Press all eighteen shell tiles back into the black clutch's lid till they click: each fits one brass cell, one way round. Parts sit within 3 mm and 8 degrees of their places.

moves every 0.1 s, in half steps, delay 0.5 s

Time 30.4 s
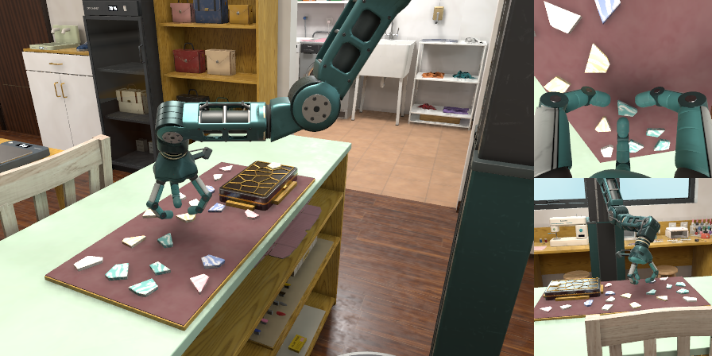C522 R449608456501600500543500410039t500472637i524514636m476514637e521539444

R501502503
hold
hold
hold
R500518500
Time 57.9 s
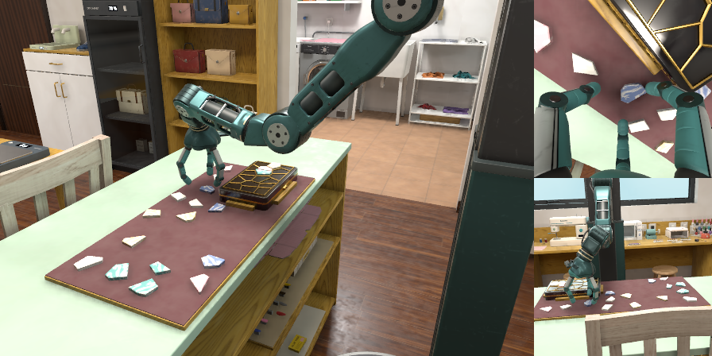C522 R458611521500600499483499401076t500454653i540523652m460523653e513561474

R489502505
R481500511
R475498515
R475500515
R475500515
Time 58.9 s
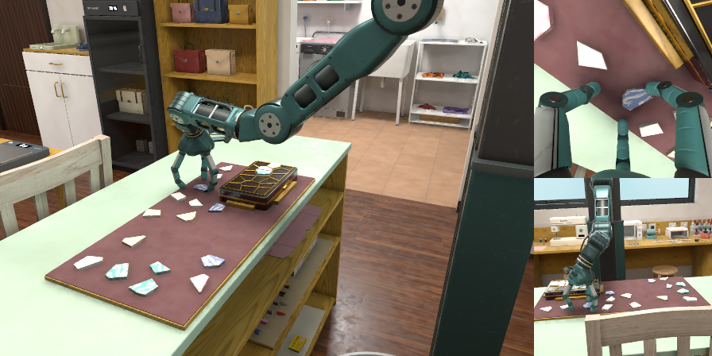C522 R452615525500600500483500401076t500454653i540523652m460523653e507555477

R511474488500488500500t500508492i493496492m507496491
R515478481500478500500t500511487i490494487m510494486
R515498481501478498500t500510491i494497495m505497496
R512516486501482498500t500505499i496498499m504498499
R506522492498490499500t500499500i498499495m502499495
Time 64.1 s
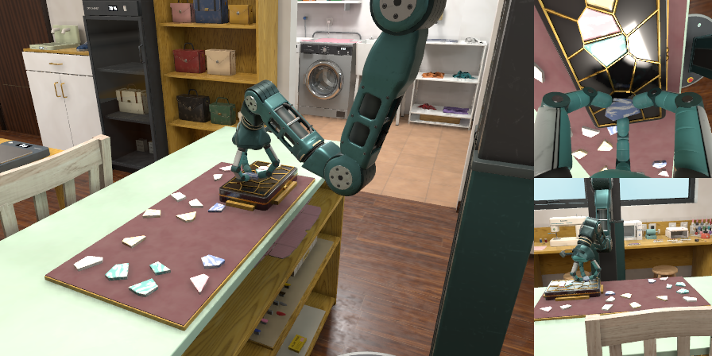C522 R492605508500600500540500408033t500474636i521512636m479512636e546579459

R500504500t500499500i501500500m499500500
Rt500498500m499501500
R500498500t500498500i502501500m498501500
R500488500t500497500i503502500m497501500
R500478500t500504500i498499500m502499500
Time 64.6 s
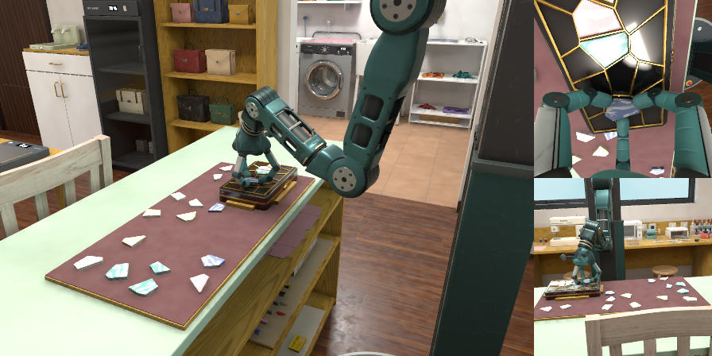C522 R492609508500600500543500410033t500474636i521512636m479512636e548580458

R496482499t500511500i492495500m508495500
R491492499t500513500i490494500m510494500
R492500497t500505500i496498500m505497500
Rt500500499i498499498m503499498
R500502500t500498500i498499500m502499500
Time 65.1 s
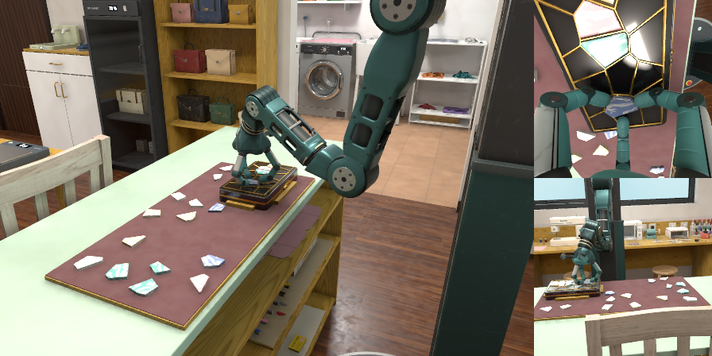C522 R492607508500600500543500410039t500471636i523513636m476514636e548580458

R502504501t500503500i496498500m503498500
Ri497498501
R500502500t500502500i500500501m500500501
R500504500t500502499i498499499m503498499
Rt500502500i499500500m501500500
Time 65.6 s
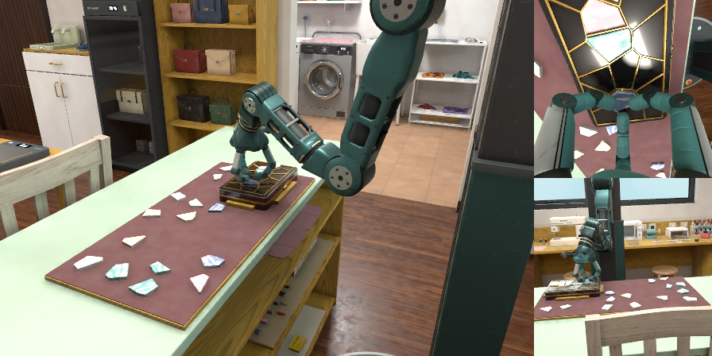C522 R491606507500600500543500410019t500481636i515509635m485509636e546580459

R500502500t500501500i498499499m502499499
R500504500t500502499i496498498m503498498
R501510498t500501500i500500501m500500501
R502514497m499501501
R504516498t500500501i502501501
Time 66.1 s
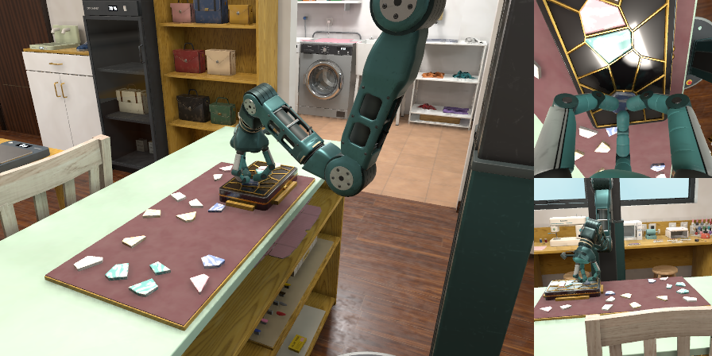C522 R491607507500600500543500410011t500485636i512507636m488507636e546580458

R504522498
Rt500499502i503502502m498501502
Ri503502503m497502503
Rt500499503
Ri504502504
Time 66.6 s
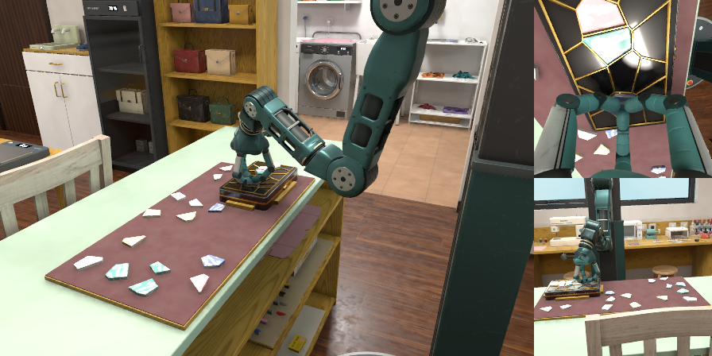C522 R491608507499600501543501410008t500487635i510506635m490506635e548580458

R504516498t500494504i508504504m493504504
R501500498498500499500t500487504i514508504m486508504
R498482496500500500500t500480504i520512504m480511504
R483472486t500481502i519511502m482511502
R465468469500502500500t500493499i506503499m495503499
R442476446500504500500t500502498i497498498m503499498
R424486430500504500500t500506499
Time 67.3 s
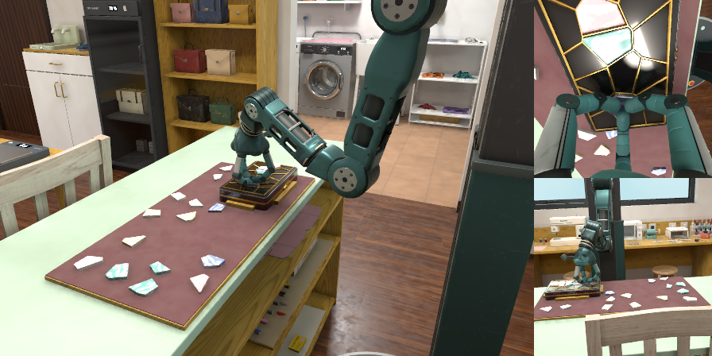C522 R491608507499600501543501410010t500486635i512507635m488507635e548580458

R417494422498504499500t500504499m504498499
R416498421498504499500i498499500
R416502421498504499500
R416504421499506502500
R416508421499506502500
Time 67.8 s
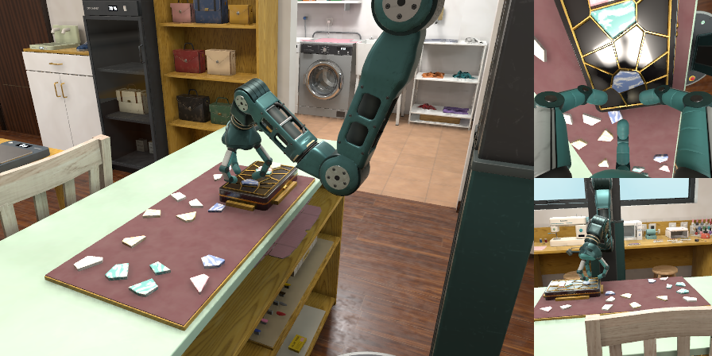C522 R481602499499600502542502409045t500469637i527515637m473515637e539578457

R417510422
R417512422500504500500
R417516422499506502500
R419522423497504501500
R423528428497504501500
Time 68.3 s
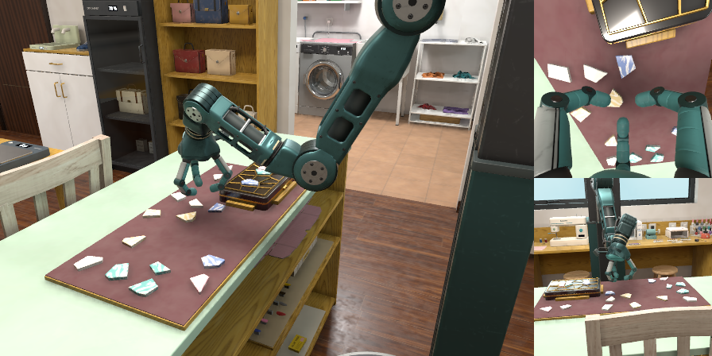C522 R458602477500600501537501407039t500472636i524514637m476514636e522572452

R444530447
R466530468499502502500
R485524487
R495516497
hold
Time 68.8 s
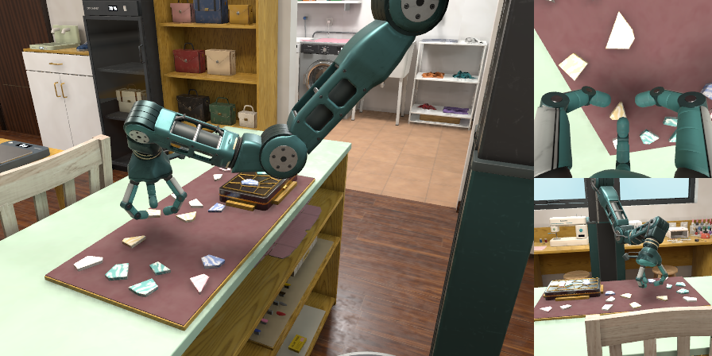C522 R435607456501600500533500406039t500472636i524514637m476514636e503558442

hold
hold
hold
hold
R500518500
